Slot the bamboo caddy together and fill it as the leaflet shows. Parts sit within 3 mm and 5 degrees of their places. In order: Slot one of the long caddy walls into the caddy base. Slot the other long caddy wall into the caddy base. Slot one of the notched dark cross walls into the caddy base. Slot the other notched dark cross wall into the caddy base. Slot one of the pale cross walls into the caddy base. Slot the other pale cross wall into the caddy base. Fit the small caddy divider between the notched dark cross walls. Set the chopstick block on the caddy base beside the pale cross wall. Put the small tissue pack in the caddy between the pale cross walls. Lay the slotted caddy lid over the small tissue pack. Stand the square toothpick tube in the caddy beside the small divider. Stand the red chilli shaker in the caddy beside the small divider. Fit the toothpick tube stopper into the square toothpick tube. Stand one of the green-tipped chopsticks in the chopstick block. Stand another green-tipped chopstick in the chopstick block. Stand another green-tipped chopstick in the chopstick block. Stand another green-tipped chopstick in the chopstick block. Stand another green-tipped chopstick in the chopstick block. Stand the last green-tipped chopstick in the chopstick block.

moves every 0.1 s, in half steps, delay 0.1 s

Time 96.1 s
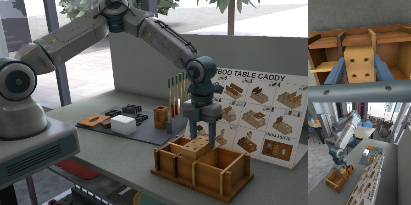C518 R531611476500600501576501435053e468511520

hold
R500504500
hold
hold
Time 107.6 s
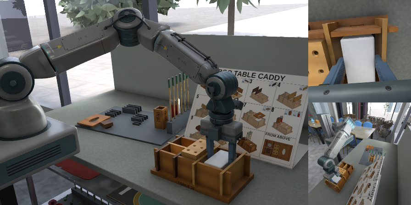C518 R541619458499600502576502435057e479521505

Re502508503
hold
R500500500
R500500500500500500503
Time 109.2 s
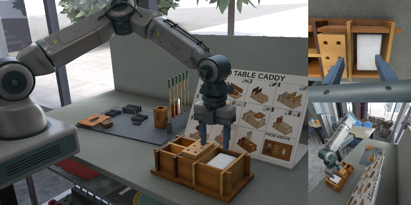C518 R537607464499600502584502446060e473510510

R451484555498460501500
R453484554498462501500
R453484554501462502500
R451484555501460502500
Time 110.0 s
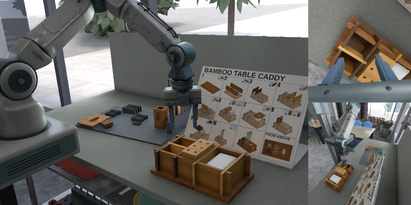C518 R516600487499600501600500501060e453492523

R451490555499462503500
R451496555499462503500
R453504554500460500500
R453510554500460500500
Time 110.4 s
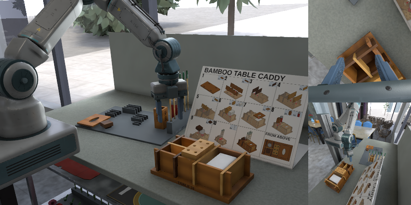C518 R506598499499600500596501530060e442486526

R453512554500462500500
R453514554500462500500
R451514555500462500500e464488510
R451514555501462502500e465490512
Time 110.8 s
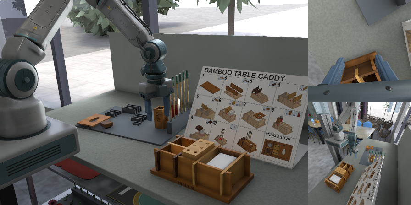C518 R496600511500600500583500556060e434481528

R452512557501460502500e468490510
R453514554500460500500e469490507
R453514554500462500500e471492506
R453514554500462500500e472494508
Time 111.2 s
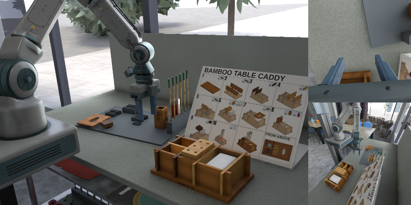C518 R486603522500600500563500577060e427479530

R454512556502460499500e474494507
R451514555500460500500
R451514555500462500500
R454514556501462502500
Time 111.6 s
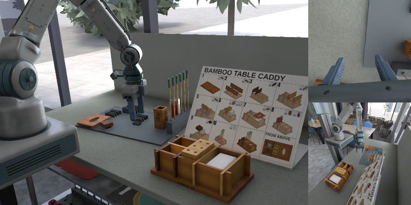C518 R475606534500600500538500592060e421478532

R453514554501462502500
R453514554500462500500
R451514555502462499497
R452512557500460500500
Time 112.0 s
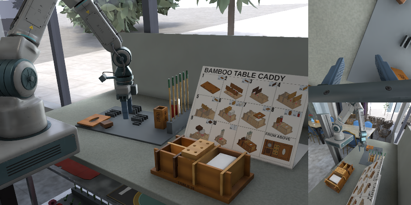C518 R465609546500600500511500599060e416478534

R454512556500460500500
R453514554501462502500
R453514554501462502500
R454514556500462500500e473512521
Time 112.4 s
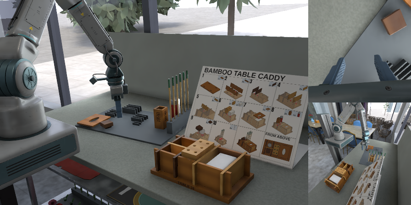C518 R455612558500600500482499598057e412479537

R452514557500460500496e470514520
R452514557502460499500e475514517
R453514554502462499500e478514518
R451512555501462502500e478514518
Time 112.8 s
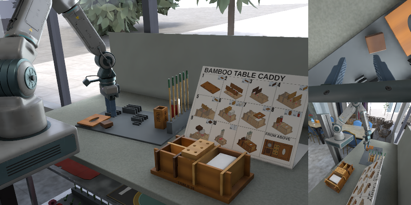C518 R445615570500600501454499589053e406482541

R451514555501462502497
R453514554500460500500
R456512555500462500500
R457514549500464500500
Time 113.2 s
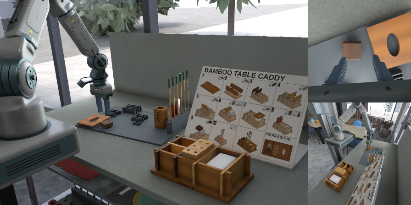C518 R434618581499600501431499572050e401486545

R465518540500470500500
R478526525500482500500
R489530513501492502500
R496520505
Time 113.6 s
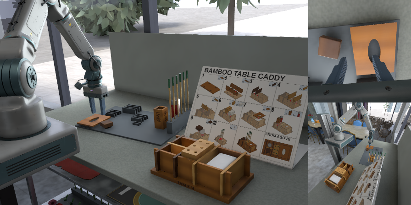C518 R427622590499600500417499556050e398491549

hold
hold
R502500499
R502502499
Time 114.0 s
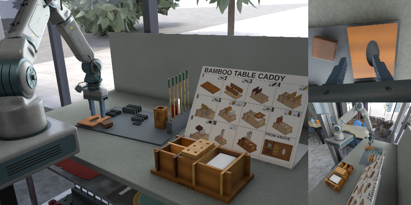C518 R426625590498600501417498555050e400492550

R501514497501500497500
R501526497
R501530497
R502524499
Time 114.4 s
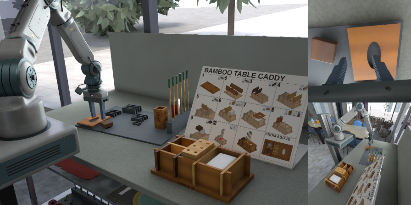C518 R426627590500600501417499555050e400494552

R499514498
hold
hold
R502500499500502500460
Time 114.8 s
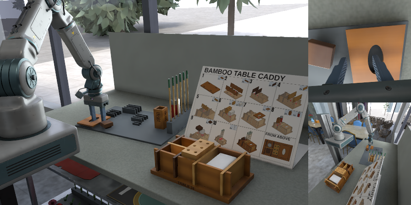C518 R426631590500600501417499555050e401496553

R502500499500502500460
R500500500500500500465
hold
hold
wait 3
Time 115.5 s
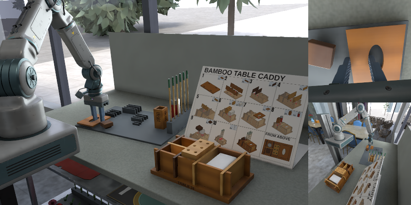C518 R426631590500600501417499556034e401496553

R502478499
R504456495
R512434486
R525424471
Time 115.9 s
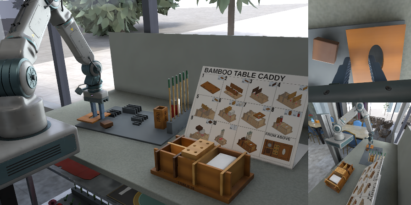C518 R427625589500600501417499556034e400493551

R544434450500502500500
R561454431
R571476420500502500500e544468461
R575488415500502500500e549476466
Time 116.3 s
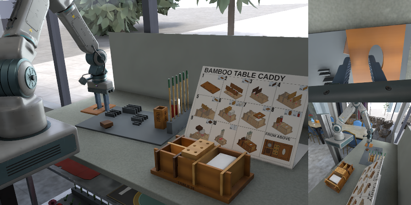C518 R437613578500600502417499556034e404482541

R572492414498502501500
R572492414498502501500
R575492415500504500500
R575492415
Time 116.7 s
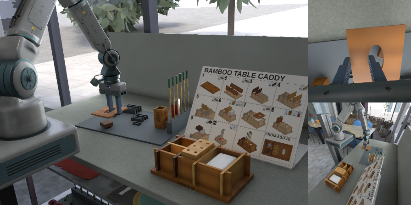C518 R453611559500600502418499558034e415477533

R573492416
R571492417498502501500
R573492416
R574492418500502500500
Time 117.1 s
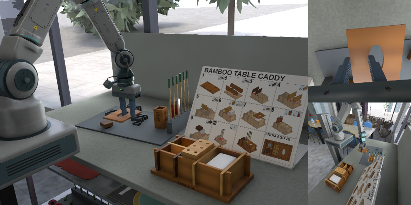C518 R469609541499600501419499559034e428475524

R573492416
R573492416499502498500e541502464
R573492416499504498500e540506466
R574492418e543508463
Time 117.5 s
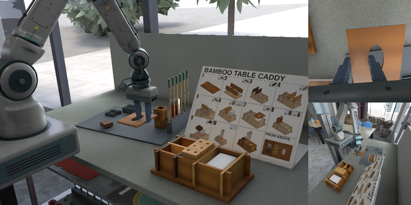C518 R485608523500600502420499560034e438474514

R575492415500502500500e545510459
R573492416500502500500
R573494416
R574492418500502500500
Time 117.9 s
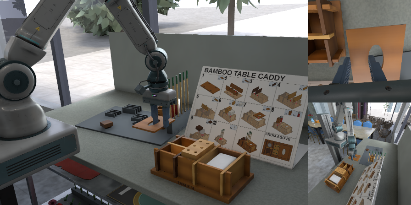C518 R501606506500600502421499561034e447476506

R573492416
R573492416500502500500
R574492418500504500500
R574494418
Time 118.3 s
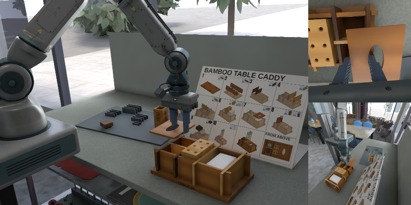C518 R517604488500600502422498563034e457480496

R573494416499502498500e542534465
R573492416499502498500
R574492418
R574492418500502500500
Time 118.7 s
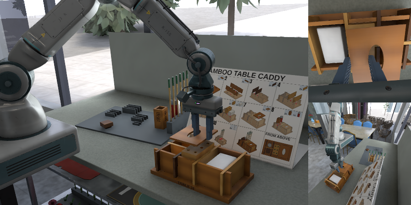C518 R533603470500600502423499564034e466487488

R568496424500502500500
R557500435
R536514459499502498500
R518526480
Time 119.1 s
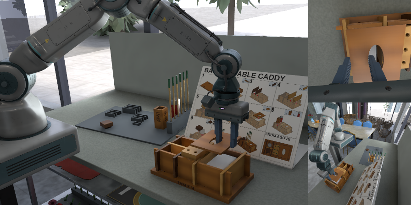C518 R546603454500600502424498565034e474497478

R506520494
hold
R498500501
hold
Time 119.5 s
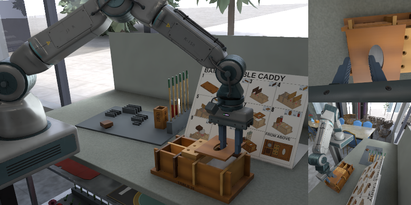C518 R547606453500600502424499565034e476501476

hold
hold
R502510499
R504520495
R502522496
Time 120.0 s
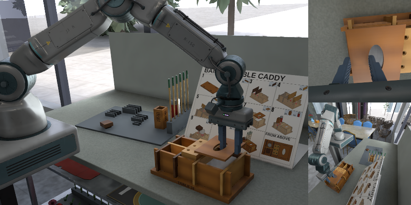C518 R547607453500600502424499565034e477501476

R502516499
R498512501
R497508502
R497508502
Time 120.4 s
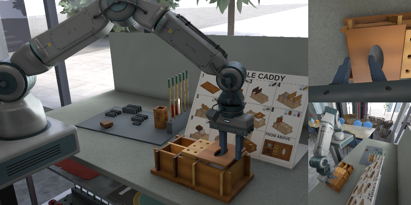C518 R548611453500600502424499565034e478504476

R498508501
R498512501
R500514500
hold
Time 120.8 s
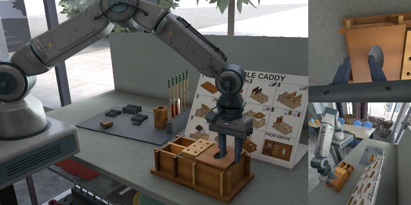C518 R547613453500600502424499565034e478504476

hold
R500502500500500500510
R500500500
hold
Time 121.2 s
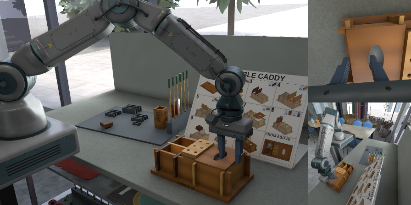C518 R547614453500600502424499565044e479505476

hold
hold
hold
R498480501
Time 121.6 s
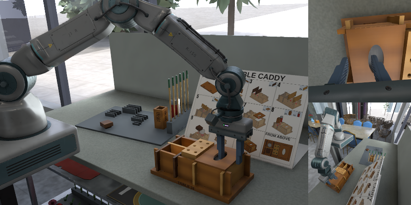C518 R547614453500600502424499565044e479505476

R495462508500502500500
R479454527500510500500
R461458552501520502500e467452546
R447462571500528500500
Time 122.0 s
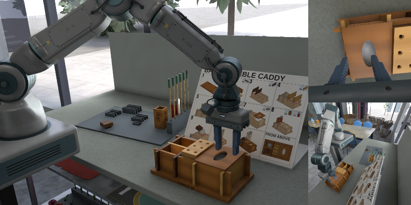C518 R544606457500600502428499569044e476500478

R441466580500530500500
R439468581500532500500
R439468581501532502500
R437468582499532503500
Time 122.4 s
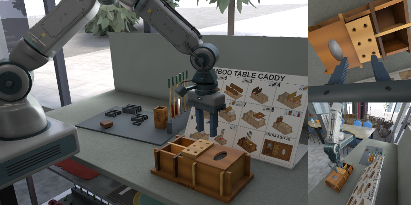C518 R532599474501600502445499584044e466488490

R437468582498532501500
R439468581500532500500
R440468583501532502500
R440470583501532502500
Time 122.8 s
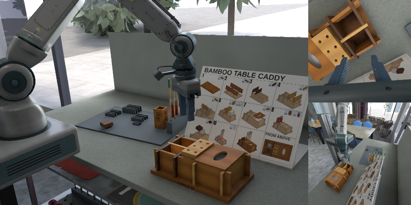C518 R519592491501600501466499594044e453479501

R440470583498532501500e434474545
R440470583498532501500e433476543
R442470586501532502500e436480537
R449476589501532502500
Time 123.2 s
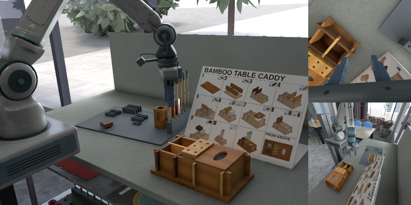C518 R506586509500600501489499599044e439473510

R456484594500534500504
R467494600500534500500
R476500603501534502503
R487508606501534502500
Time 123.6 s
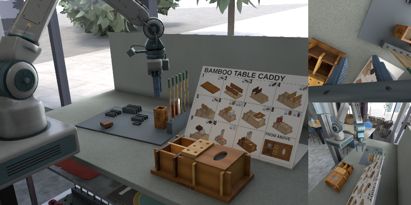C518 R497583530500600501514499599051e428471518

R496514605500534500504
R503520606500534500500
R508526603503532501503
R508542591503530501500
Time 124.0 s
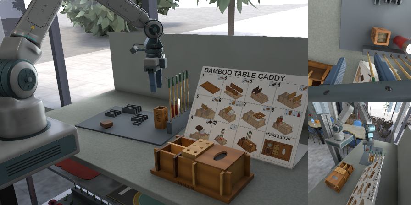C518 R496586552499600500538500592058e425479530

R506558576500526500500
R504572549500516500500
R503574524e515548533
R503560505
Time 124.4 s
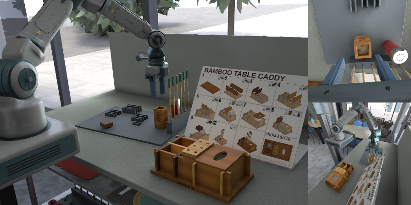C518 R497599566498600501552500585058e428491541

R500542500
R500522500
hold
hold
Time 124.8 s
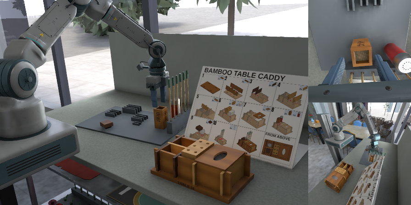C518 R498607567498600501552500585058e430496544

hold
R504516502
R506530506499498498500
R505538504
R501532502
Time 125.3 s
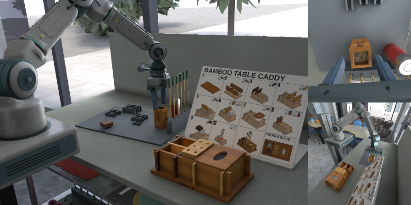C518 R498610567499600501552500586058e432499545

R500520500
hold
hold
R499498498502500499460
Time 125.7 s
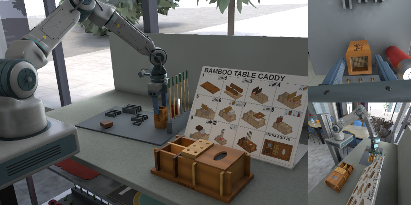C518 R499615567499600501551500586058e433501546

R499500498500500500460
R500500500500500500460
R500500500500500500490
R500500500500500500490
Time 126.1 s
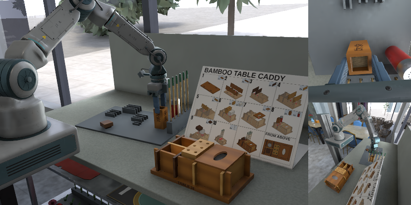C518 R498615567500600501551499586043e433501546

R500500500500500500490
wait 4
R500478500
R499456498
R499428494
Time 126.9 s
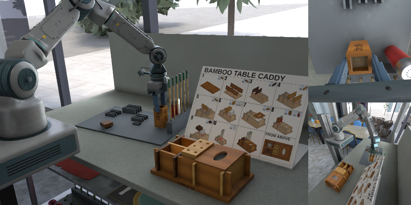C518 R499612567500600501551499586043e432500546

R497414483
R493414457500502500500
R487428428500504500500
R485452406500506500500
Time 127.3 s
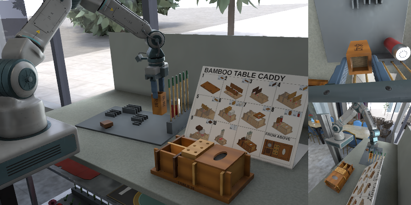C518 R497595561500600501552499585043e428489540

R484476395498506501500e489454458
R487490389498506501500e497464460
R491496389500506500500
R497496387500506500500
